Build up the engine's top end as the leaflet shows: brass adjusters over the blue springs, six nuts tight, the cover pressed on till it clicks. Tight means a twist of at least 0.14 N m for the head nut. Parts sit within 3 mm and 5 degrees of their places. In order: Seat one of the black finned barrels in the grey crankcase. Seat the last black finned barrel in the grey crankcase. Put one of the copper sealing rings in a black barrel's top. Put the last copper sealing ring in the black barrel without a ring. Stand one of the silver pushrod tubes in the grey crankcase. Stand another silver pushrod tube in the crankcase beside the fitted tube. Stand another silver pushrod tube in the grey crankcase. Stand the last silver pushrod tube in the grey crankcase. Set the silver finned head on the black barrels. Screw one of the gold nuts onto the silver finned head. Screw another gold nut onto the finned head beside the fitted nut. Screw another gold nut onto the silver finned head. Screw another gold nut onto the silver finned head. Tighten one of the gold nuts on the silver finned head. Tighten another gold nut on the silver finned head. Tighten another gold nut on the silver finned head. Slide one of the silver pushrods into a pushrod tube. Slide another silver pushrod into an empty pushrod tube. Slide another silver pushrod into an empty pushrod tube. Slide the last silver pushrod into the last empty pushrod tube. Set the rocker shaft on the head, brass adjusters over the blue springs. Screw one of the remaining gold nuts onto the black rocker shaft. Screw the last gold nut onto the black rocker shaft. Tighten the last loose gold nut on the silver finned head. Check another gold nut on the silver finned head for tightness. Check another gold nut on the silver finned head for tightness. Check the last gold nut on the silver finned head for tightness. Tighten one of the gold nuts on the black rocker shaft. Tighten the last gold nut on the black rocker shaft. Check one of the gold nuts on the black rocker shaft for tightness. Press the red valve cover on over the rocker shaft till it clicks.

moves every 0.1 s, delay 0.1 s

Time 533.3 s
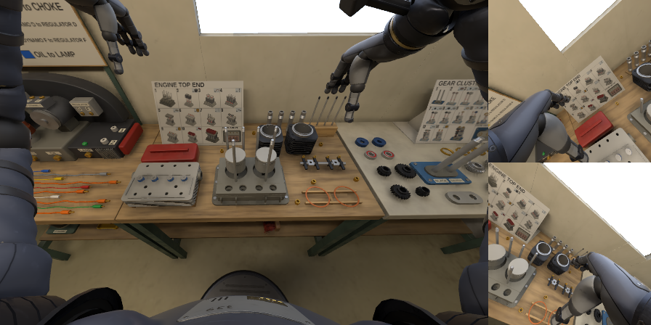C549 R554546334500600500503500600096t515488623i521606624m504606625r487607622l472604602e617544292 L437532357500600500497500400096t515512623i521394624m504394625r487393622l472396602e394544302 E502549

hold
R500498500 L500498500
R500493500e500493500 L500493500e500493500
R500486500e500486500 L500486500e500486500
R500480499e500481500 L500480499e500481500
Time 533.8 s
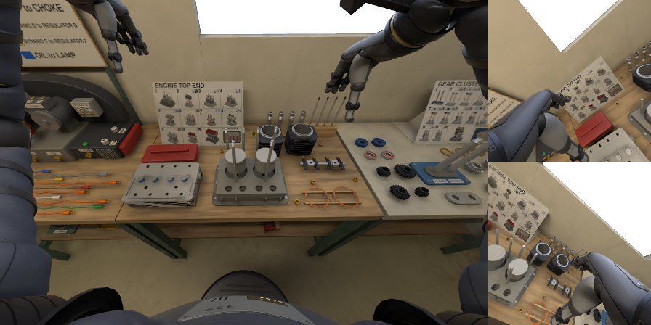C549 R554545334500600500503500600096t515488623i521606624m504606625r487607622l472604602e616545292 L437531357500600500497500400096t515512623i521394624m504394625r487393622l472396602e395545302 E502549

R500476499e499478501 L500476499e501478501
R500474499e499476501 L500474499e501476501
R500476500e500476500 L500476500e501476500
R500480500e500480500 L500480500e500480500
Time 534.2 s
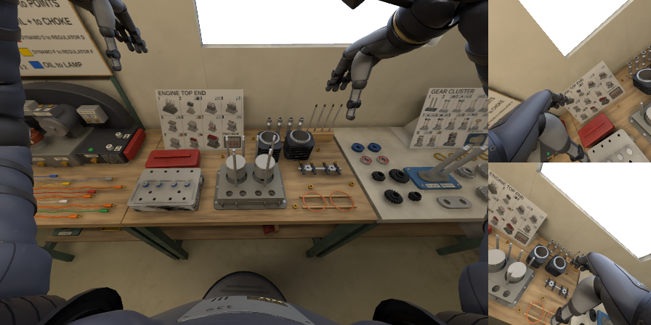C549 R554544334500600500503500600096t515488623i521606624m504606625r487607622l472604602e616544292 L437530356500600500497500400096t515512623i521394624m504394625r487393622l472396602e395545302 E502549

R500481500e500481500 L500481500e500481500
R500480500e500480500 L500480500e500480500
R500480500e500480500 L500481500e500480500
R500481500e500481500 L500481500e500481500
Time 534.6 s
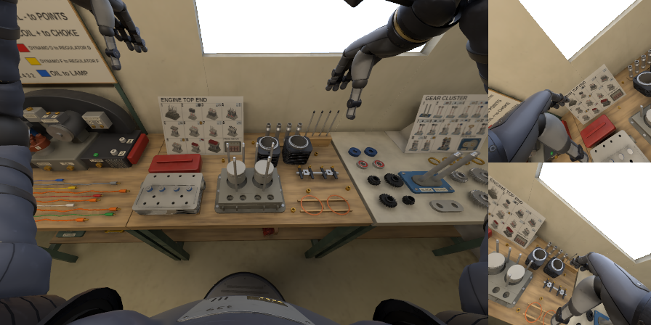C549 R554544334500600500503500600096t515488623i521606624m504606625r487607622l472604602e616544292 L437530357500600500497500400096t515512623i521394624m504394625r487393622l472396602e395544302 E502549

R500481500e500481500 L500481500e500481500
R500481500e500481500 L500481500e500481500
R500481500e500481500 L500481500e500481500
R500481500e500481500 L500481499e500481500
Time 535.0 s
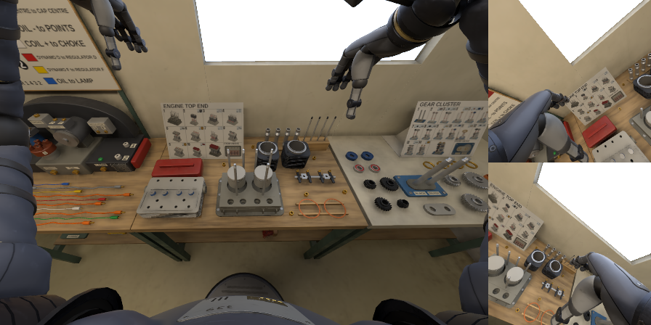C549 R554544334500600500503500600096t515488623i521606624m504606625r487607622l472604602e616544292 L437530357500600500497500400096t515512623i521394624m504394625r487393622l472396602e395544302 E502549

R500481500e500481500 L500481499e500481500
R500484499e501483499 L500484500e499483500
R500489499e502486499 L500489500e497487499
L500495500
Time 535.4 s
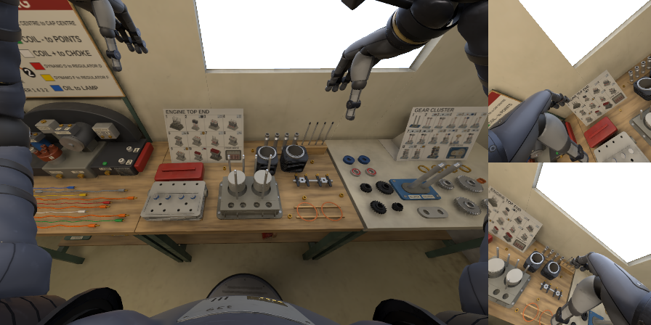C549 R554545334500600500503500600096t515488623i521606624m504606625r487607622l472604602e616544292 L437531357500600500497500400096t515512623i521394624m504394625r487393622l472396602e395545302 E502549

hold
hold
hold
hold
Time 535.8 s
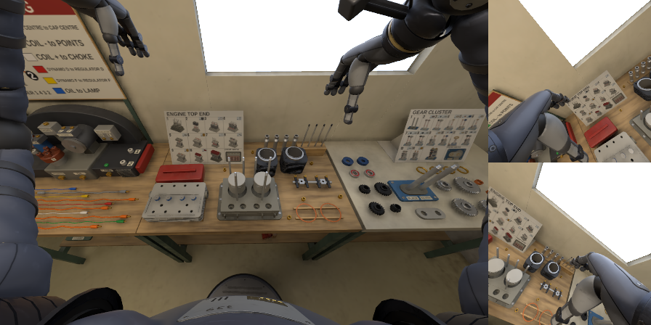C549 R554546334500600500503500600096t515488623i521606624m504606625r487607622l472604602e617545292 L437532357500600500497500400096t515512623i521394624m504394625r487393622l472396602e394545302 E502549

R500499500
B500500494
B500500484
B500500472
R503500499 L503500500 B500500462
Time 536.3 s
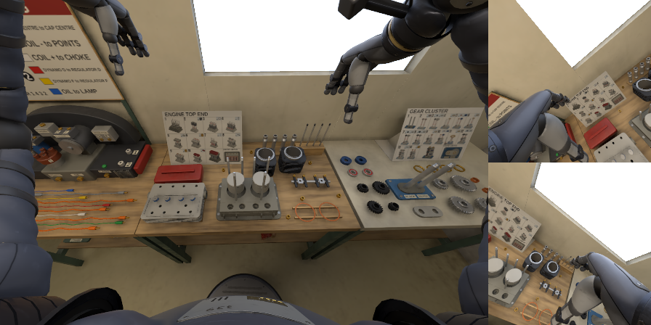C549 R554546334500600500503500600096t515488623i521606624m504606625r487607622l472604602e617545292 L437532357500600500497500400096t515512623i521394624m504394625r487393622l472396602e395545302 E502549

L504499500 B500500452
L503499500 B500500443
B500500435
B500500429
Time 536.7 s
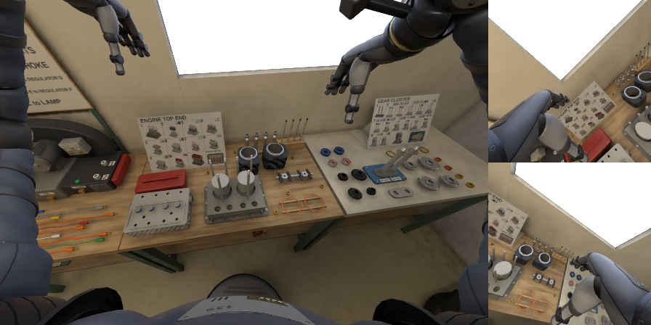C549 R554546334500600500503500600096t515488623i521606624m504606625r487607622l472604602e617545292 L437532357500600500497500400096t515512623i521394624m504394625r487393622l472396602e395545302 E502549

R501500499 L501500500 B500500425
B500500422
B500500421
L501499499 B500500421
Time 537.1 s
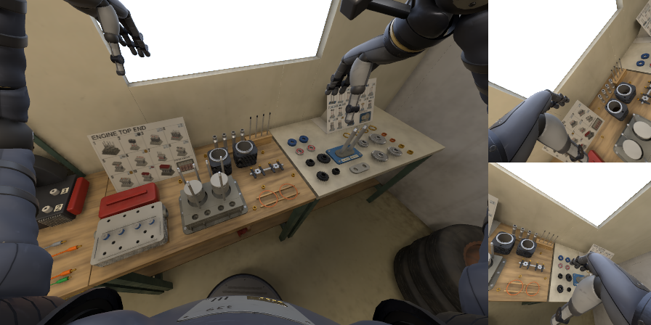C549 R554546334500600500503500600096t515488623i521606624m504606625r487607622l472604602e617545291 L437532357500600500497500400096t515512623i521394624m504394625r487393622l472396602e395545302 E502549

B500500423
B500500427
B500500433
R499499500 B500500439
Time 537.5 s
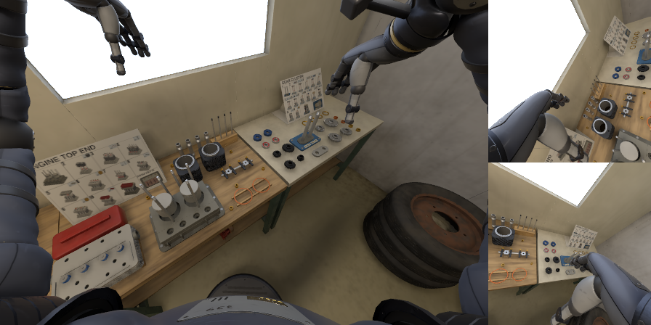C549 R554546334500600500503500600096t515488623i521606624m504606625r487607622l472604602e617545291 L438532357500600500497500400096t515512623i521394624m504394625r487393622l472396602e395545302 E502549

B500500447
L498500499 B500500457
B500500468
B500500478
